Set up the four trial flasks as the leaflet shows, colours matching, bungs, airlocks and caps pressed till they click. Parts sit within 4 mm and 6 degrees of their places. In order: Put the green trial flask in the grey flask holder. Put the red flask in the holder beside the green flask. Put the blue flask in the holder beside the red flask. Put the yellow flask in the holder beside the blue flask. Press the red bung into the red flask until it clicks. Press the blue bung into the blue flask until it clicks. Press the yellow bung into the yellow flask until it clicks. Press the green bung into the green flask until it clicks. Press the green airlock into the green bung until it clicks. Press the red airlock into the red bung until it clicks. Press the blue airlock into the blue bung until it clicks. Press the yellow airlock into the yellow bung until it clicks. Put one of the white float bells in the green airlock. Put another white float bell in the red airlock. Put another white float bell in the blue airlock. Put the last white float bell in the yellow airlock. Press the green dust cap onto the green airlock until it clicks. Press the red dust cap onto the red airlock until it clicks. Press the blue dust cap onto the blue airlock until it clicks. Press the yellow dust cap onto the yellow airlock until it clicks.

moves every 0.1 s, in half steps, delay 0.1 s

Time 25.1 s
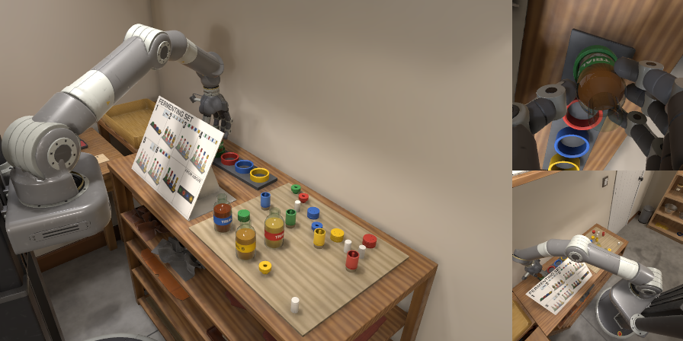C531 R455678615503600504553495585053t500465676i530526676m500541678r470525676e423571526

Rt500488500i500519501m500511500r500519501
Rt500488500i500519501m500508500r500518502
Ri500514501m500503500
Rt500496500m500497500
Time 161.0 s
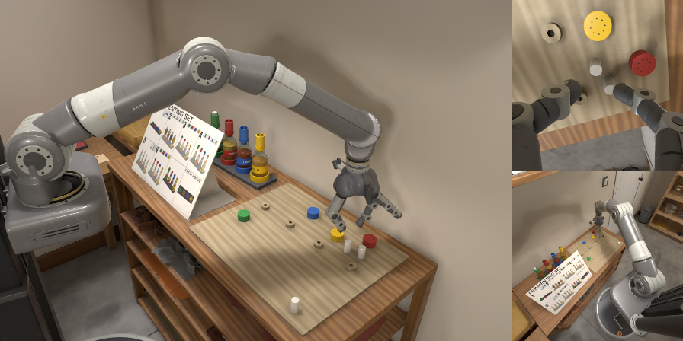C531 R561676474504600502594495534034t500470676i530624657m500528678r470625657e469565461

hold
R500504502
R500522502
R498542502
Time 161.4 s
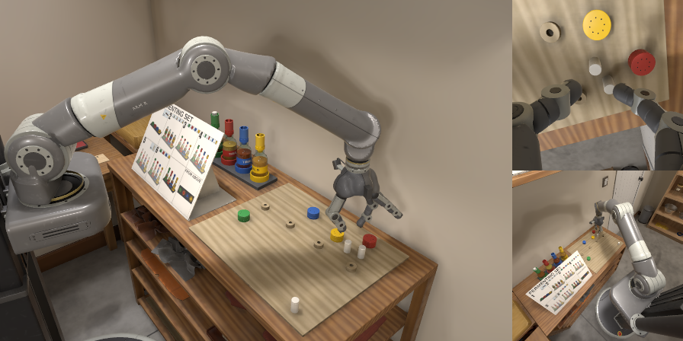C531 R561676474505600502594495534034t500470676i530624657m500528678r470625657e469564461

R500550500
R500548500
R500538500
R500528500t500503500m500496500
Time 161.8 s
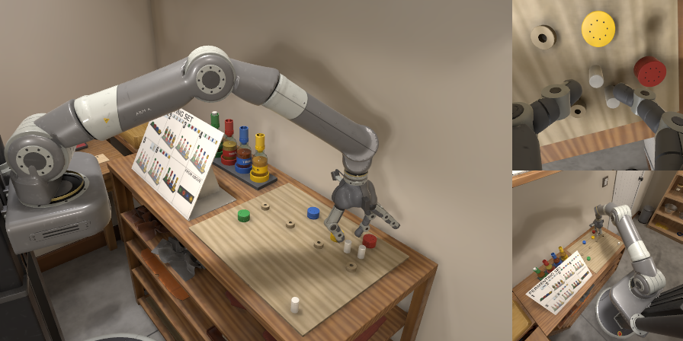C531 R561686474505600502594495534034t500470676i530624657m500528678r470625657e471570462

R500518500t500511500m500489500
R500510500t500508498i500498502m500488496r500497502
R500504500t500502500i500501500m500498500r500499500
Rt500504501m500497501r500501499
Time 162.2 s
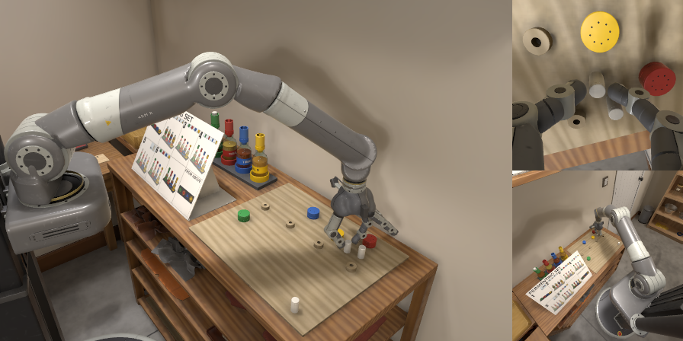C531 R561690474505600502594495534019t500477675i530624657m500519677r470624658e472573462

Rt500507498i500499501m500490497r500501500
Rt500521492i500494505m500469486r500497503
Rt500530484i500493506m500456473r500493506
Rt500526487i500492506m500463479r500493506
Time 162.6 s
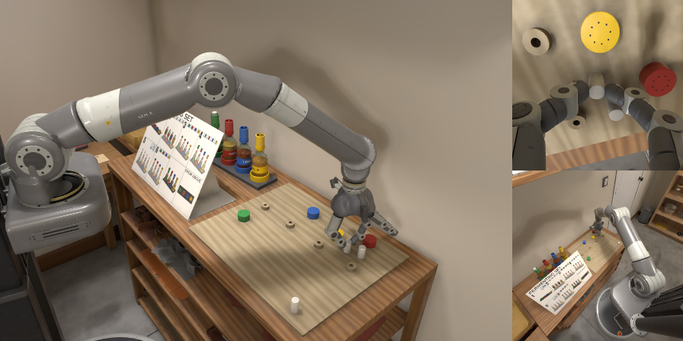C531 R561691474505600502594495534013t500480675i530623659m500516677r470624658e472573462

R500494500t500523490i500492506m500467483r500492506
R495476503t500521491i500492506m500468484r500492506
R488454512i500492505m500469484r500492506
R469444534500502500500t500520492i500492505m500469485r500492505
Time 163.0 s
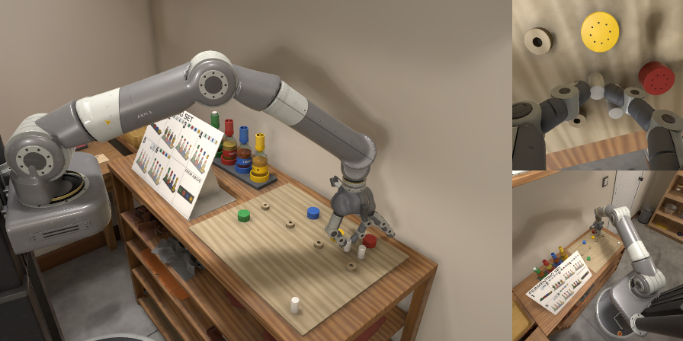C531 R560688475505600502594495534012t500481674i530613666m500516677r470614666e471571462

R451444553500504502500i500492505m500470485r500492505
R441448566500504502500i500492505r500493504
R437452567500504500500t500519492i500492505m500471486r500492504
R437454567500506502500i500494503m500472487
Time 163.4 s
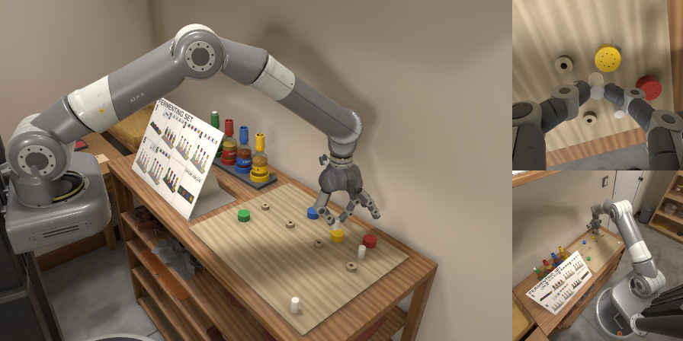C531 R551676485505600502595494531012t500481675i530604672m500516677r470605671e464557467

R437454567498506502500t500518492m500473487r500494503
R439454568498506502500t500517493i500498501m500474488r500494502
R439452568500506502500i500497501
R437454565500506502500
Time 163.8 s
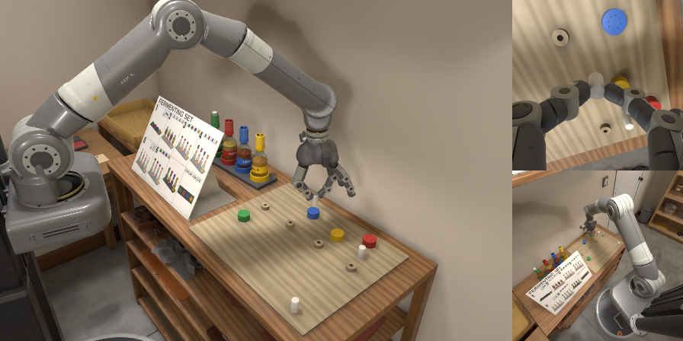C531 R537666500506600501596494527012t500481675i530598675m500516677r470597675e452545475

R437454567500506502500
R439456572500506502500t500516493i500499500m500475488
R439458572500506502500
R441460572500506500500
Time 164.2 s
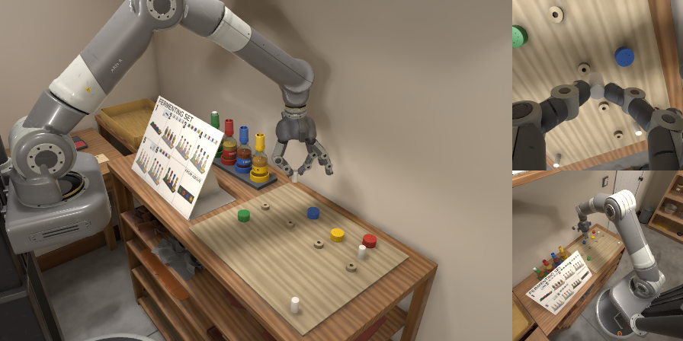C531 R523655516505600501597495522012t500480675i530595676m500516677r470594676e441537480

R441460572500508500500
R440462574500508502500
R442466576500506502500
R444470578500506502500
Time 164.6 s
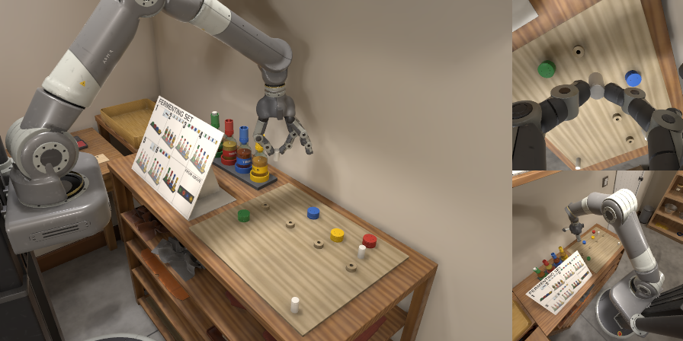C531 R509647532505600501598494516012t500480675i530594676m500516677r470594676e431532485

R443474580500508500500
R443476582500508500500
R445478585500506502500
R449484585500506500500
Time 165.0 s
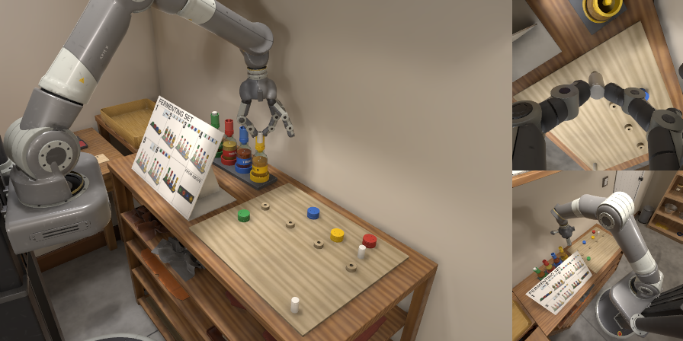C531 R496640550505600500599495511012t500480675i530594676m500516677r470594676e424531491

R450490588502506500500
R450494590502506500500
R452498590500506500500
R454500592500506500500
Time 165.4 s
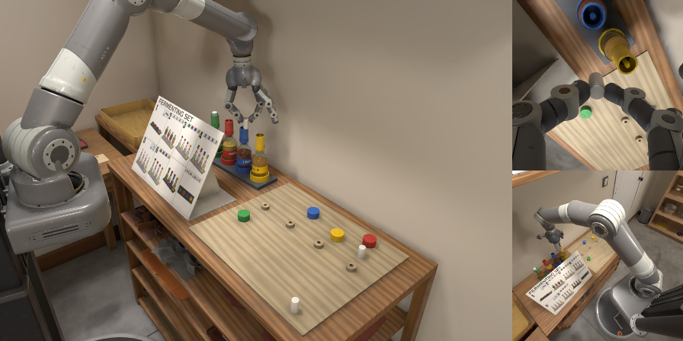C531 R485638570505600500600495505012t500480675i530594676m500516677r470594676e420535500

R454500592
R456502590502502500500
R459504583502502500500
R468512564
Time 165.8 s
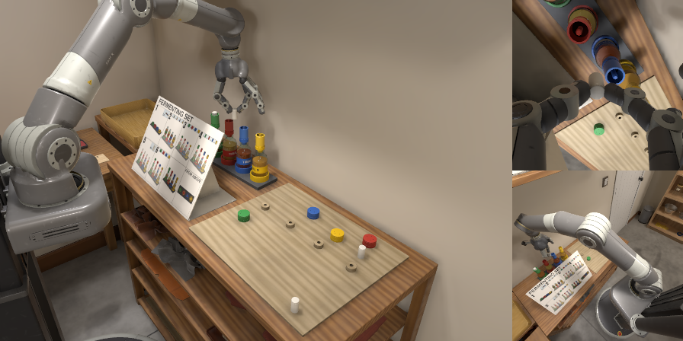C531 R475638590505600500600495502012t500480675i530594676m500516677r470594676e417544511

R478518541
R489512519
R497504506
hold
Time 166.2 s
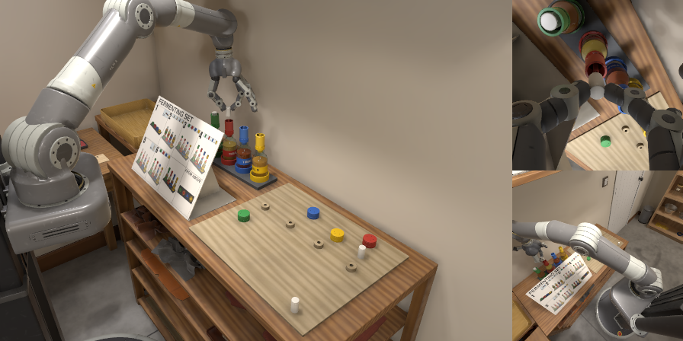C531 R469641601505600500600495502012t500480675i530594676m500516677r470594676e416551518

hold
R502506498
R504514499
R504518501
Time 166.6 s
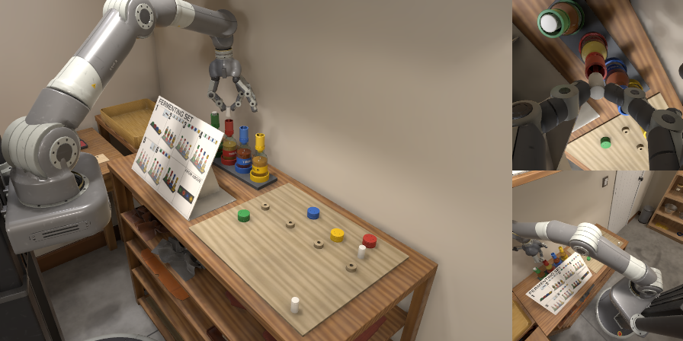C531 R469641601505600500600495502012t500480675i530594676m500516677r470594676e416551518

R500520500
R498520500
R500520498
R502518498
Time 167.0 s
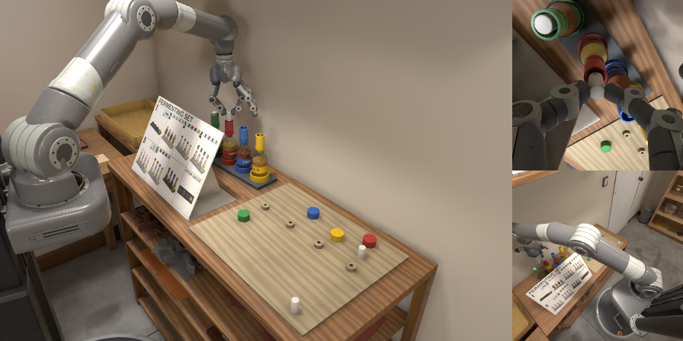C531 R470646601505600500600495502012t500480675i530594676m500516677r470594676e417552518

R500514500
R500510500
R500506500
hold
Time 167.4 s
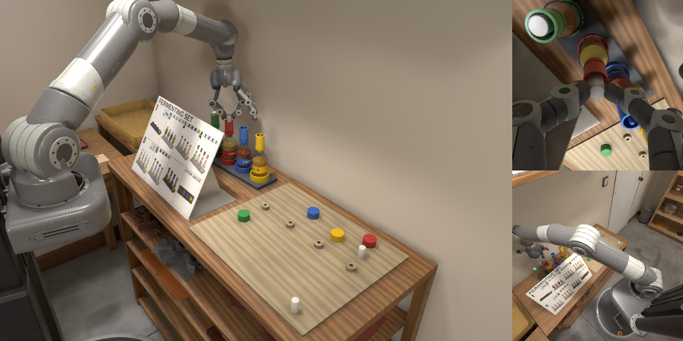C531 R470649601505600500600495502012t500480675i530594676m500516677r470594676e417553519

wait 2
Rt500508497m500487495
R500500500500498500500t500501500m500499500
Rt500499500m500501500
Rt500497500m500502500
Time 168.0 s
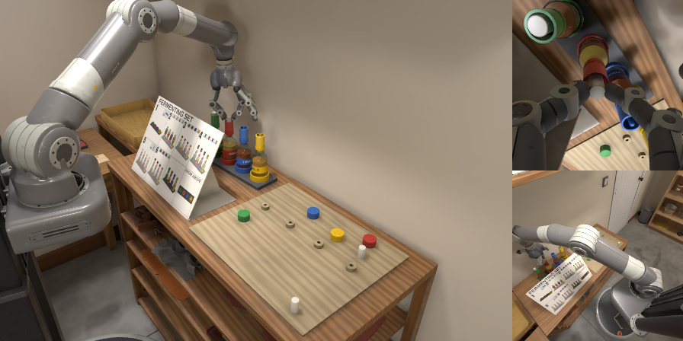C531 R470649601505600500600495503015t500480675i530594676m500518678r470594676e417553519

Rt500496500m500503500
Rt500493500i500509496m500507500r500509496
Ri500519490m500507500r500519490
Ri500520489
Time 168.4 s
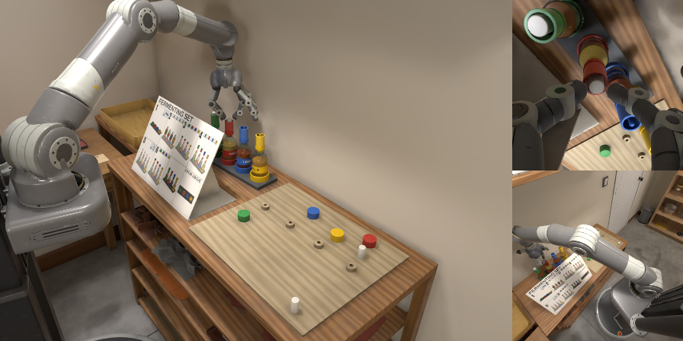C531 R470649601505600500600495503025t500475675i530599674m500523678r470599674e417553519

Ri500517488m500502500r500519488
R503486492t500498500i500512490m500503500r500513491
R509468483i500509492r500510492
R521464457
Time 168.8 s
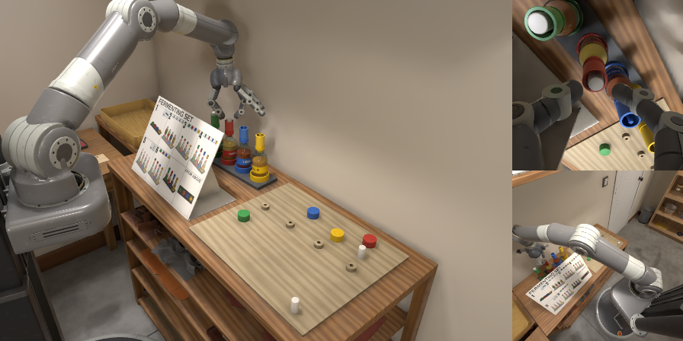C531 R470647600505600500600495503032t500471675i530620661m500527678r470621660e417553518

R535478428
R544490412500498500500i500502499r500504496
R547496406t500499500
R547500406
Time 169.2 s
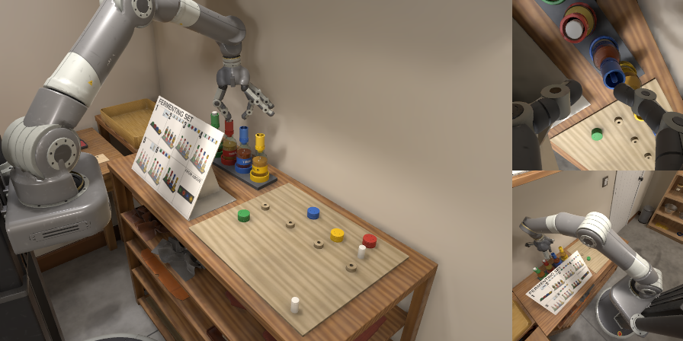C531 R478643584505600501600495503034t500471675i530625657m500528678r470621660e418543510

R547500406498498502500
R549502406
R550504409498498500500
R552508411
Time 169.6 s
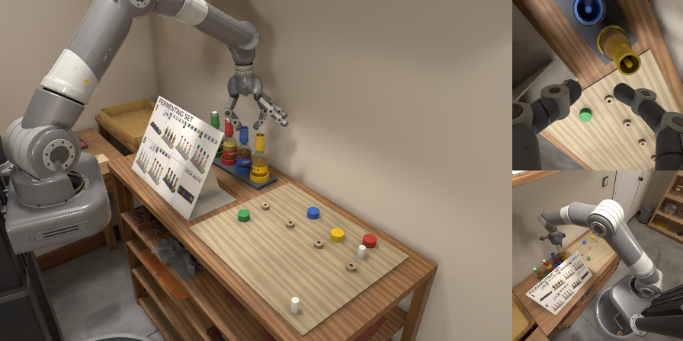C531 R489643563505600500600495505035t500470675i530625657m500528678r470622660e422535499

R556510413500498500500
R557512416
R559514416500498500500
R561518416
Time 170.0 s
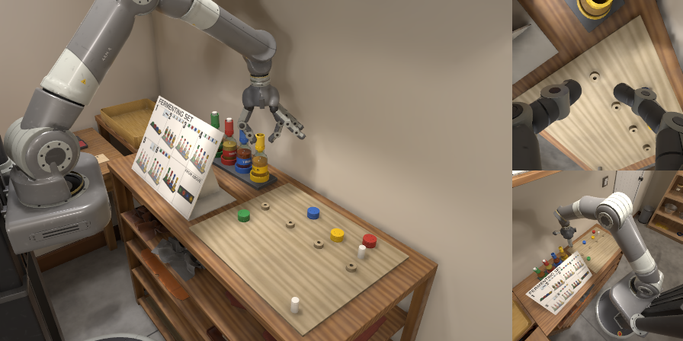C531 R502646543505600501600495506035t500470675i530625657m500528678r470622660e427532491

R563520419500498500500
R565520421500496500500
R566522423
R566524425
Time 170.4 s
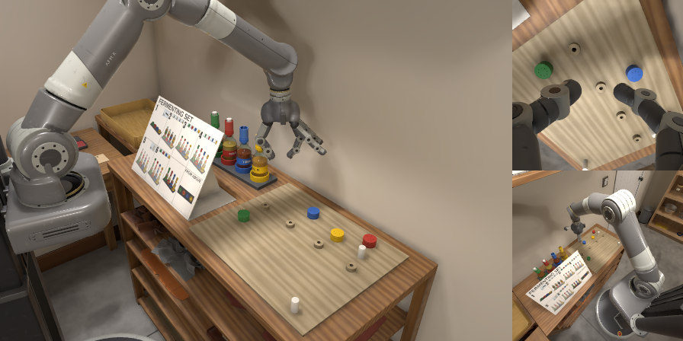C531 R516650525505600501599495509035t500470675i530625657m500528678r470622660e435534484

R566526423498498500500
R568526425
R570528426500498498500
R570528428
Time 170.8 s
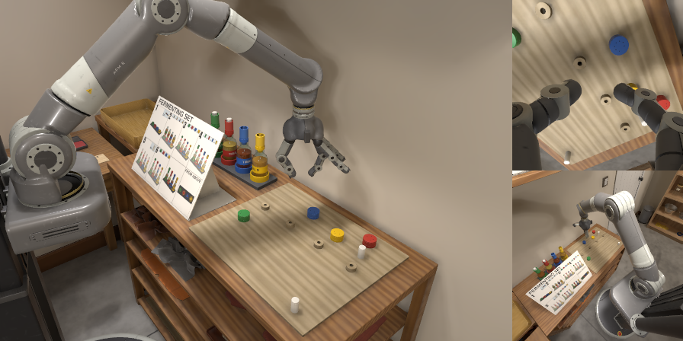C531 R531656508504600500599496510035t500470675i530625657m500528678r470622660e445539479

R568528427500498498500
R568528427
R570528428500498500500
R570528428
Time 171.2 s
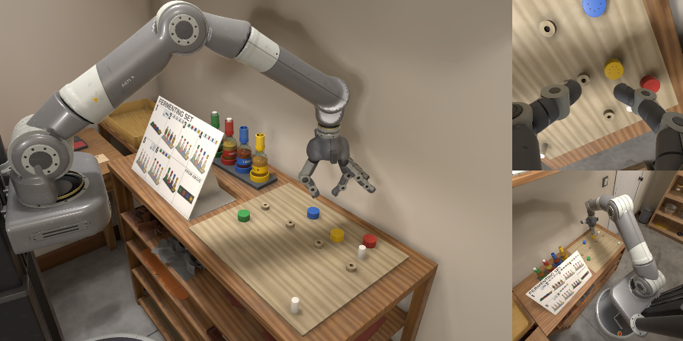C531 R547663492505600500599495512035t500470675i530625657m500528678r470622660e456548472

R570530428
R567530429
R565532431
R555532444
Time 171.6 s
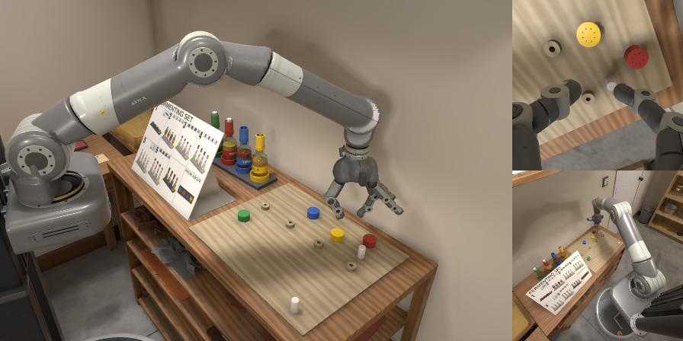C531 R562669476504600500599496512035t500470675i530625657m500528678r470622660e467562465

R538532461
R519522479
R507510493
hold
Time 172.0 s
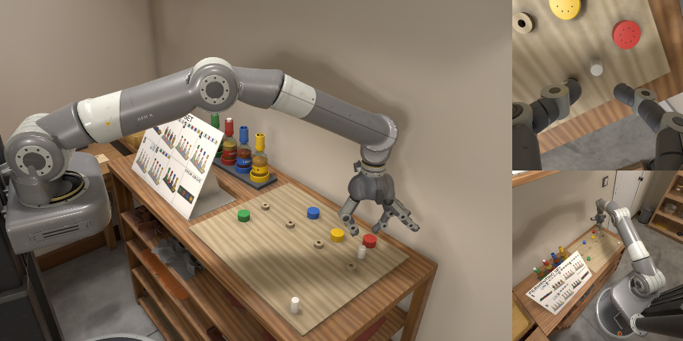C531 R569675468504600501599496512035t500470675i530625657m500528678r470622660e473574460

R500498500500498498500
hold
hold
R500514502
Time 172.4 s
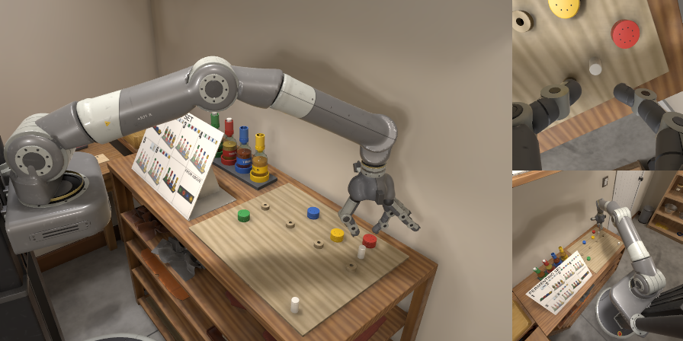C531 R569675468505600501599495513035t500470675i530625657m500528678r470622660e473574459

R500536502
R500550500
R500550500
R498542500
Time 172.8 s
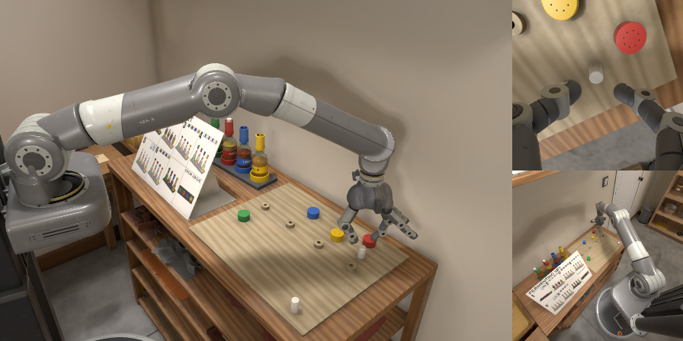C531 R569683468505600501599495513035t500470675i530625657m500528678r470622660e474578460

R500532500r500503497
R500522500t500508500m500492500
R502512500t500511500m500489500
R500506500t500507500m500493500
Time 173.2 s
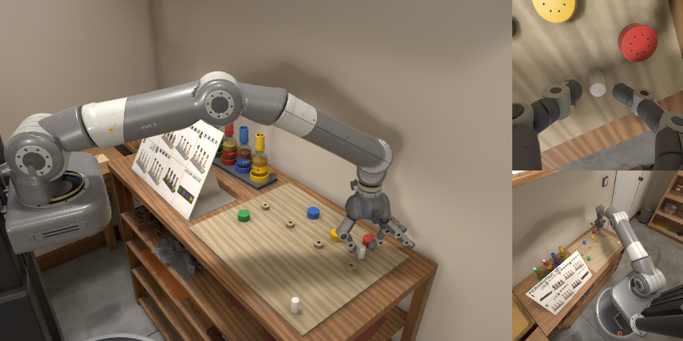C531 R569690468505600501599495513029t500473675i530625657m500525678r470621660e475582460

Rt500508498i500498501m500487496r500502498
Rt500503500i500500499m500497500r500504496
Rt500508498i500499501m500488496r500503497
Rt500518493i500495505m500474488r500500499
